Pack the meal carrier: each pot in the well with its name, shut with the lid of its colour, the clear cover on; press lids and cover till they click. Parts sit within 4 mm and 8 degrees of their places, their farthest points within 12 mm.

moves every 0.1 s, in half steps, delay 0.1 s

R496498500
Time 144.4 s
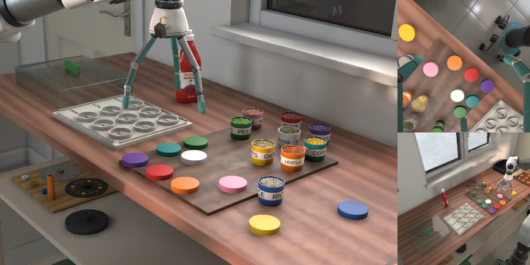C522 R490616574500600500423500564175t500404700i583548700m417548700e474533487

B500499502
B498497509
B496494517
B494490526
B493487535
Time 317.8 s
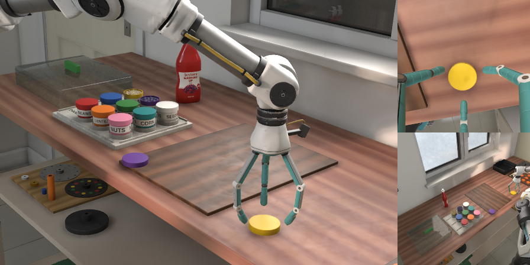C522 R543663532500600500497500400087t500450700i543525699m457525699e463544518

hold
R495498504
hold
hold
R499514503t500505500i496497500m504497500
R499528503
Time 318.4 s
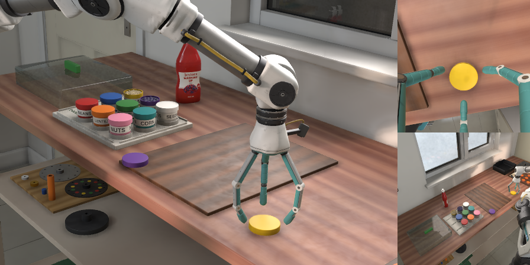C522 R543663533500600500497500400085t500451700i542524700m457525699e463545519

R499532503t500505500i496498500m504497500
R497522504t500505500i495498500m504498500
R496510502t500505500i495498500m504498500
Rt500505500i496497500m504498500
Rt500505500i496497500m504498500
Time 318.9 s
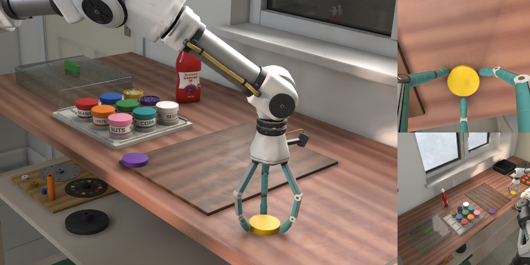C522 R543668533500600500497500400068t500461700i535520700m464520699e465548519

Rt500505500i496497500m504498500
Rt500506500i495498500m504498500
R496492502t500501500i499499500m501499500
R496476502t500505499i493496499m507496499
R495452504t500509497i488493497m512493497
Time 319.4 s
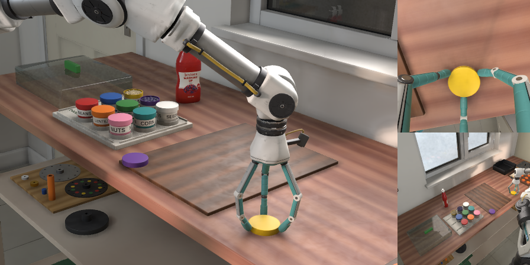C522 R543667533500600500497500400063t500463700i533519700m466520700e465547519

R489422514500502500500t500509498m512493498
R479402530500504500500
R467404560500510500500
R455422586500514500500
R446450608501518502500
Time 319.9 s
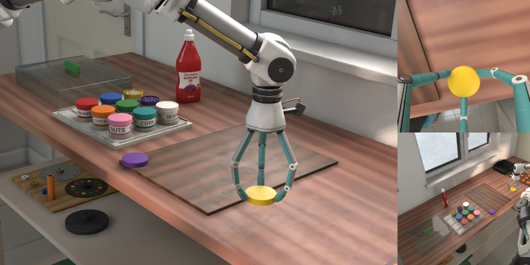C522 R537649543501600499491500400061t500464699i532519699m466519699e460533520

R442474619501518502500
R440488624503518501500
R438496625501520502500
R437498623500520500500
R437498623500520500500e519488549
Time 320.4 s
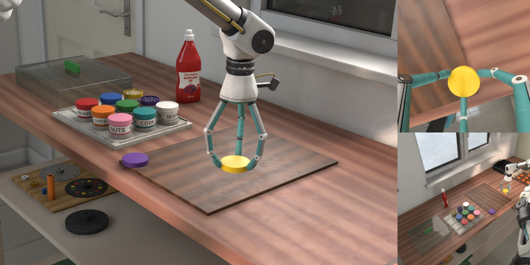C522 R524647570500600499477499403061t500464699i532519699m466519699e460523529

R437498623502518499500e519490549
R437498623503518501500
R436498622501518502500
R437498623501520502500
R439496622500520500500
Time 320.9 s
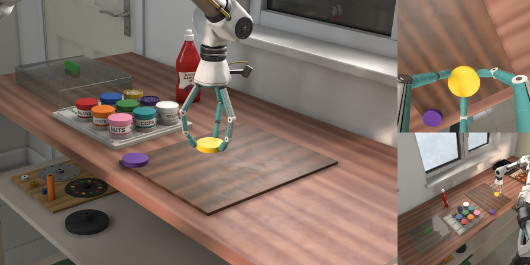C522 R512647594500600500465500406061t500464699i532519699m466519699e462518541

R437498623502520499500i490493498m512494498
R436498622503518501500
R436498622503518501500
R438496621501520502500
R436498622500520500500
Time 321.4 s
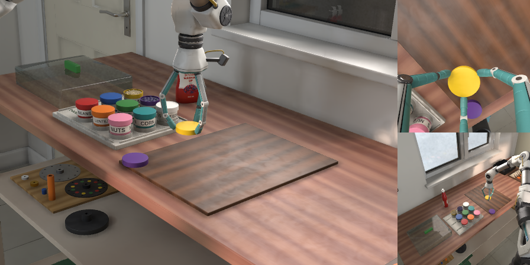C522 R497647623500600500450500413061t500464699i532518699m467519699e466518557

R438496621500520500500
R438498621502518499500
R438498621503518501500
R437498619503520501500t500507499i489495498e501514599
R438496621503520501500e493510605
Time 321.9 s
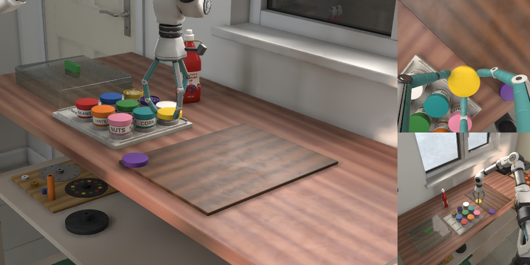C522 R485647647500600500440500420061t500464699i532518699m467519699e467519577

R438494621502520499500e486508609
R436496622502518499500
R436496620502518499500
R437498619503518501500
R437496619503520501500
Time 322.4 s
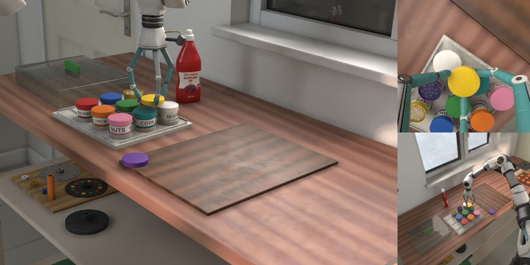C522 R472647673500600499429500430061t500464699i532519699m467519699e461519602

R437498619503520501500
R437496619502518499500e464536597
R436498617502518499500e473550586
R441498608503518501500e476554578
R452498590503520501500e475546568
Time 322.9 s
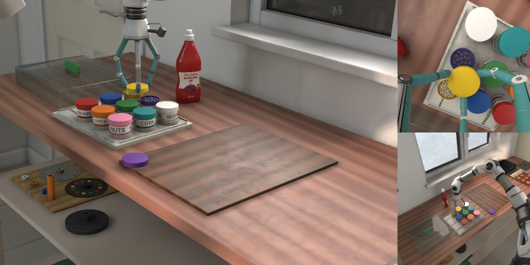C522 R458647699500600500419500441061t500464699i532519699m467519699e452526622

R461496567503518501500e480538552
R476496538502512499500e491528531
R487496515
hold
hold
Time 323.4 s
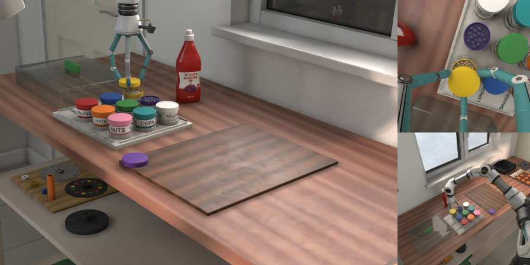C522 R454647708500600500415500448061t500464699i532519699m467519699e449530629

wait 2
R498498496
R499496494
hold
R499496494
hold
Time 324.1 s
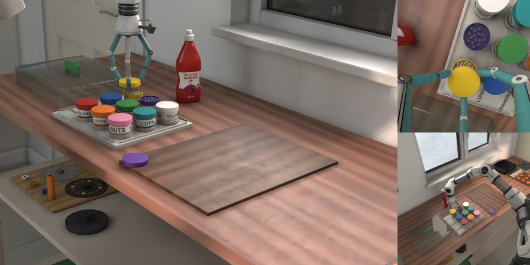C522 R454647708500600500415500448061t500464699i532519699m467519699e449529628

hold
hold
R506504486507502497500
R513512476514502493500
R512516474519500493500
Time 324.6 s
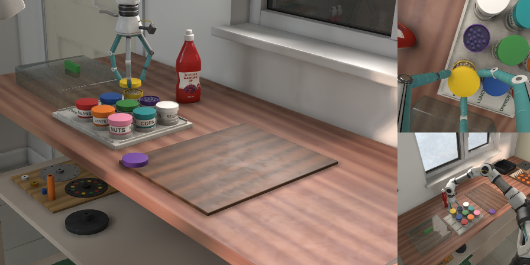C522 R456648706503600505414505448061t500464699i532519699m467519699e451528626

R503516483517500494500
R497514493511500495500
R496514500
R497508504
R503504505
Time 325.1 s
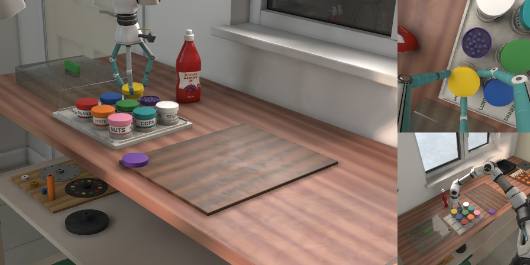C522 R456652705505599511415510449061t500464699i532519699m467519699e452527623

R503502505496500502500
R500504504493500503500
R499506503486500507500
R499506503482500509500
R498508501485500510500
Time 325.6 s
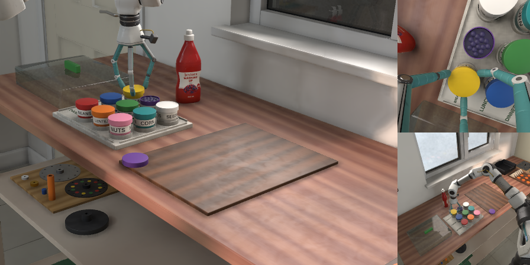C522 R457653706502600504414504448061t500464699i532519699m467519699e451531627

R497510499490500507500
hold
R496502497498498501500
hold
R496500497
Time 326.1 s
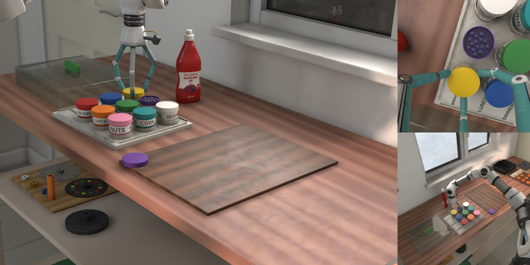C522 R457654706499600500415499448061t500464699i532519699m467519699e451535629

hold
Rt500505499i492495498m509496498
Rt500502500i497498500m503499500
R498498496t500499500i501500500m499500500
Rt500499500i501501500m499501500
Rt500498500i501501500m498501500
Rt500498500i502501500m498501500
R496492497t500495500i504503500m496502500
R496478497i504502500m498502500
R497460499t500497500m499501500
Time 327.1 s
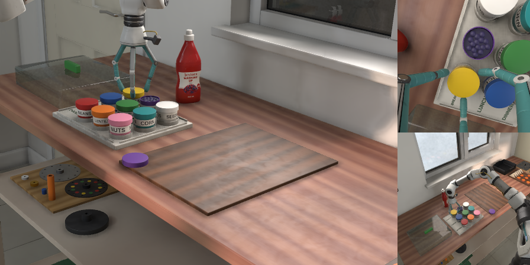C522 R457654706499600499415499448073t500458699i536521699m462522699e451534629

R497436499
R496418497
R496420497501500497500
R496434495
R496460495
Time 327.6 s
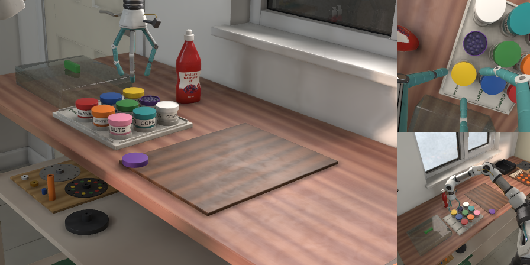C522 R457639706499600500415500448074t500457699i537521699m462522699e450526625

hold
hold
hold
B500501500
B503504500
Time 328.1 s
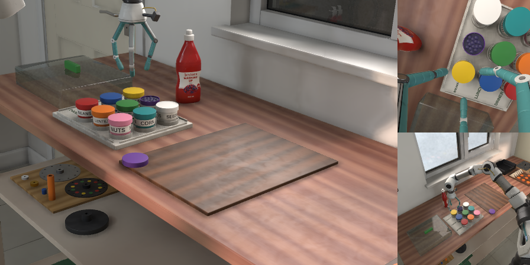C522 R457637706500600500415500448074t500457699i537521699m462522699e450525624

B509510500
B516517500
B522524500
B528531500
B534536500
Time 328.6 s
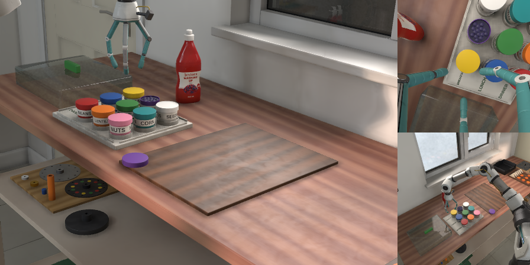C522 R448637716499600500415500448074t500457699i537521699m462522699e440525635

B539541500
B542544500
B544547500
B546549501
B548551501
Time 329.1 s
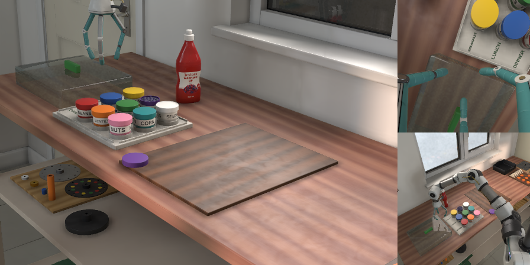C522 R425637741500600500415500448074t500457699i537521699m462522699e418525659

R499498498 B548551500
B547550500
B545548500
B542545500
B538541500
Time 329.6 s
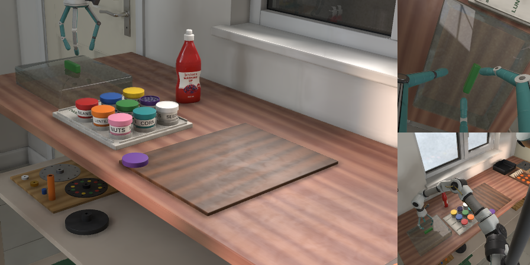C522 R400637768500600500415500448074t500457699i537521699m462522699e394525686

B534536501
B529531501
B524525500
B518519500
B511512500
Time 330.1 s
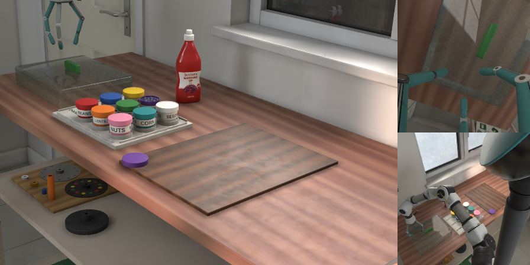C522 R386637784500600500415500447074t500457699i537521699m462522699e380526702

hold
hold
hold
hold
hold
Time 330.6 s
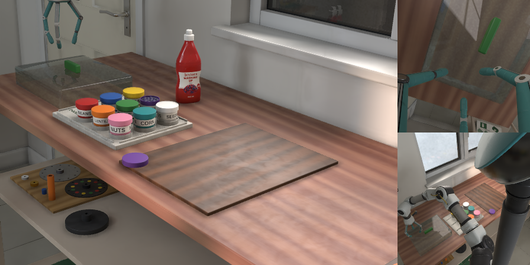C522 R386638785499600500415499447074t500457699i537521699m462522699e379526703

hold
hold
hold
hold
hold
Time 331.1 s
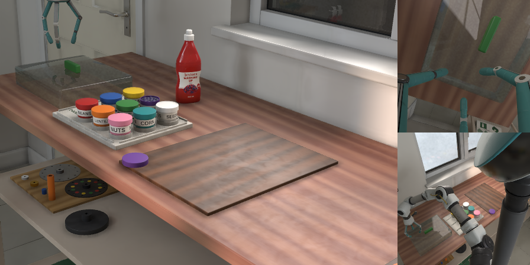C522 R385637785500600500415500447074t500457699i537521699m462522699e378525703

R507498477t500497500i503502500m498501500
R517498452t500493500i506504500m494503500
R533496420
R543496395
R550496378m499501500
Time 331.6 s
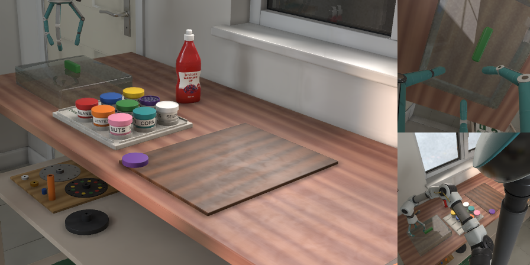C522 R390637774500600500415500448087t500450699i543525699m457525699e384522693

R554498372i501500500
R555498369
R553498370
R553498370
R552500368
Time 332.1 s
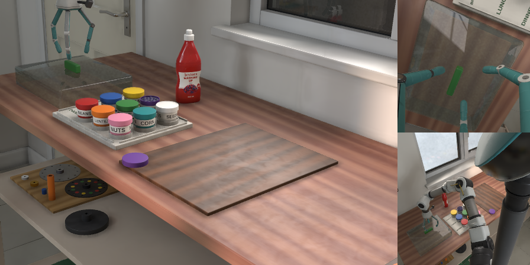C522 R403637746499600501415500447087t500450699i543525699m457525699e395521667

R552500368
R552500368
R551500371
R553500370
R553500370
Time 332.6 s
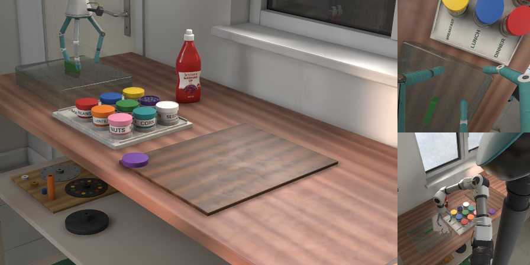C522 R416638719499600501415500447087t500450699i543525699m457525700e397520642

R555500369
R555500369
R555500369
R555502369
R555502369
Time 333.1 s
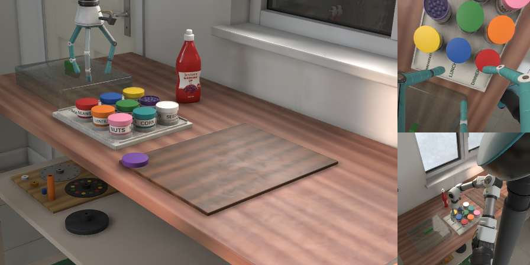C522 R429639691499600501415500447087t500450699i543525699m457525700e392517623

R555502369
R555502369
R553502370
R554502372
R554502372
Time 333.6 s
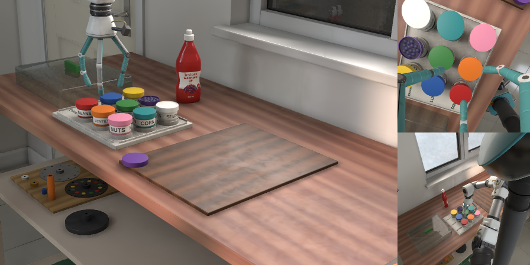C522 R442640663499600501415500447087t500450699i543525699m457525700e386518609

R554502372
R556502371
R554504372
R554504372
R554506372
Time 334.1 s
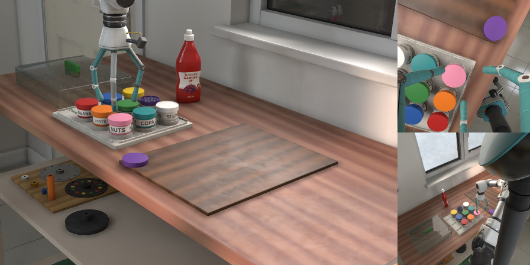C522 R455641635499600501415500447087t500450699i543525699m457525700e384523598

R553516375
R552532382
R544560401
R532580424
R519584456
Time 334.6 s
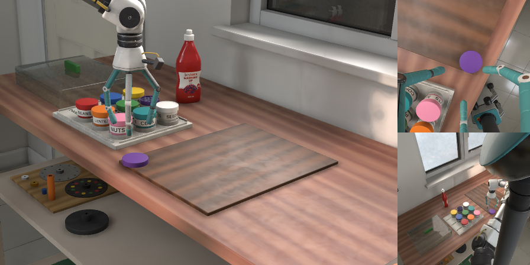C522 R466653609499600501415500447087t500450699i543525699m457525700e386536593

R507570479
R502542495
R497518499
hold
hold
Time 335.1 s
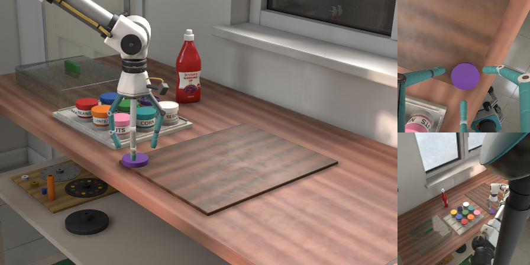C522 R467660607500600500415500447087t500450699i543525699m457525700e389542593

hold
hold
hold
R498496505
R497498508
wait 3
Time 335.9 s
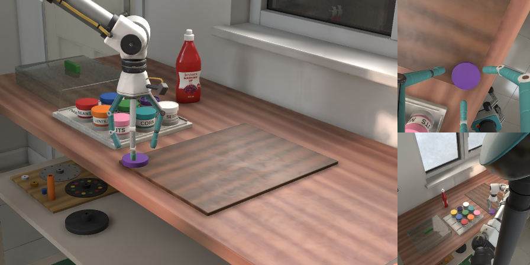C522 R467660608500600500415500447087t500450699i543525699m457525700e389542593

R497500495t500502500i498499500m501499500
R497504490m502499500e505526497
R497510490t500506500i492496500m508496500
R497514495t500502500i498499500m502499500
Rt500503500i497498500m503498500
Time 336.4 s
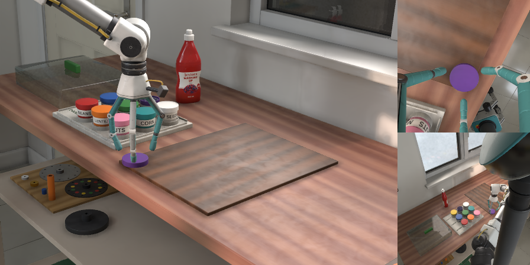C522 R468662606500600500415500447076t500455699i538522699m462522700e389544592

R496506502499500498500t500500501i501500500m499500500
R497506504t500500501i501500500
R496510502t500499500
hold
hold
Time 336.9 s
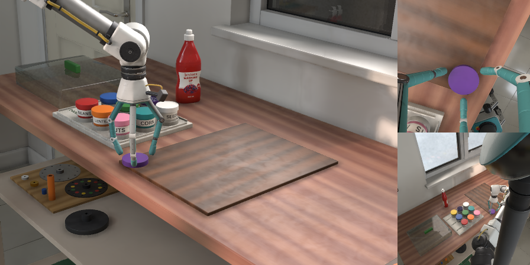C522 R468665606500600500415500447078t500454700i539522699m461522700e389545592

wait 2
R496500502t500505500i496498500m504498500
R496502502
R496504502t500505500i496498500m504498500
Rt500505500i496498500m504498500
Rt500505500i496498500m504498500
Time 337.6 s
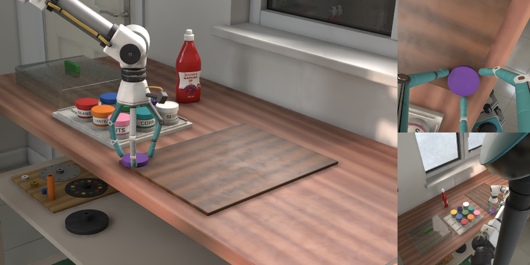C522 R468666606500600500415500447068t500460700i535520699m465520700e389546592

R496494502t500505500i496498500m504497500
R497478504t500501500i499500500m501499500
R496458506t500504499i494496499m506496499
R496432520t500509498i489493498m512493497
R494414538500498500500
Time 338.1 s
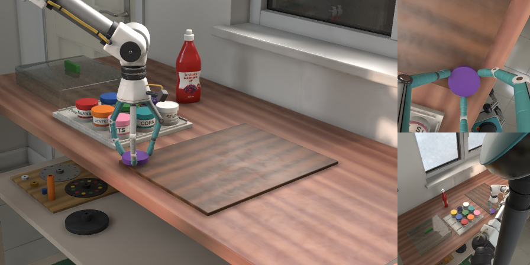C522 R468662606501600500415500447062t500463699i533519699m467519700e388542592

R495416569500496500500
R498430597501494502500i489494498m510494498
R497456619501492502500
R500476629501492502500
R499490631500492500500
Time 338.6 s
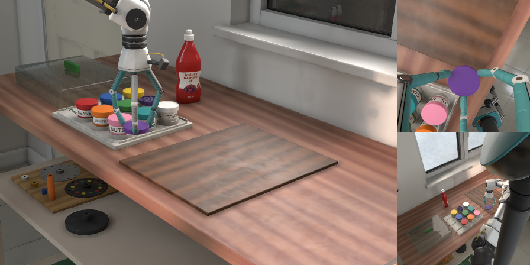C522 R467647624500600500417500444061t500464699i533519699m468519699e390533599

R497496632500492500500e539516559
R497498632500492500500e540522561
R496498631500492500500e541528562
R498498630500492500500
R498498630502492499500
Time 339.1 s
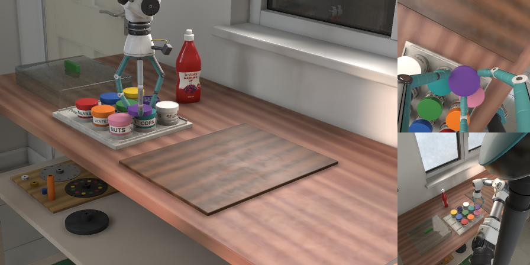C522 R467647652500600500421500439061t500464699i533519699m468519699e397535612

R498498630502492499500
R498496630502492499500
R496498626500492500500
R496498617500492500500
R495498596500492500500
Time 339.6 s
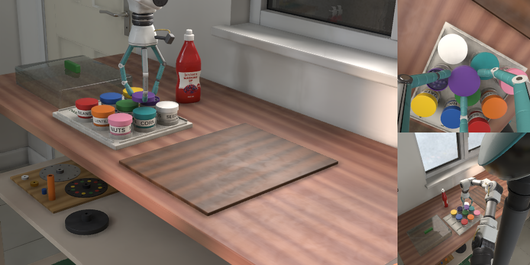C522 R467647683500600500425500434061t500464699i533519699m468519699e403541626

R496498571502492499500
R497496539502494499500
R497496517
hold
hold
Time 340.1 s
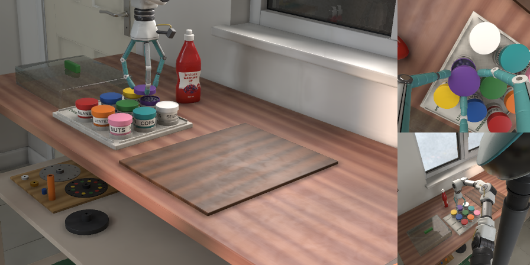C522 R467647692500600500428500431061t500464699i533519699m468519699e405545631

hold
hold
hold
R496496495m511495498
hold
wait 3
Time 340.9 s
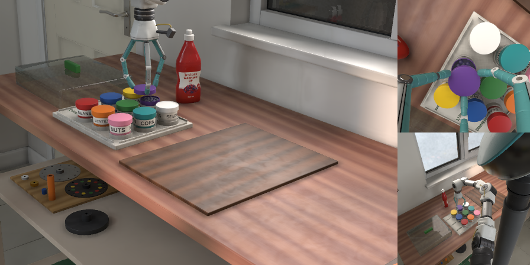C522 R467647692500600500428500431061t500464699i533519699m468520699e405545631

R505504493500500491500
R511512490502500481500
R508516489503500479500
R499516494504500480500
R496516495503500488500
R497514499
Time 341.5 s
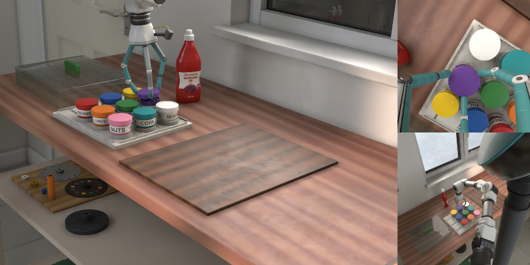C522 R469650691512599502428510431061t500464699i533519699m468520699e404541628

R503508501
R505504502
R505502502500500504500
R503504501497500508500
R503504501496500515500
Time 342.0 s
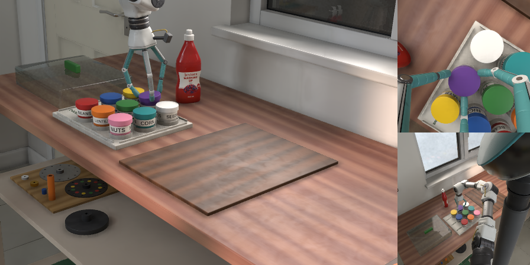C522 R470652691511599502428509431061t500464699i533519699m468520699e404543629

R503506501495500518500t500507499i488494497m510493498
R500510500495500518500
R497510499497500512500
R496508497
R496502497499500503500
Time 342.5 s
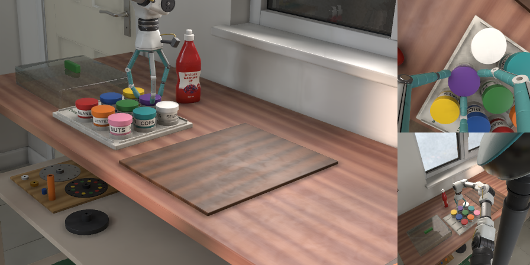C522 R470654691500600499428500431061t500464699i532519699m468519699e407550634

hold
Ri489494498m511496498
hold
Rt500506499i492495499m508496499
Rt500502500i497498500m503498500
R495500498t500499500i500501500m499500500
Rt500499500i501501500m499500500
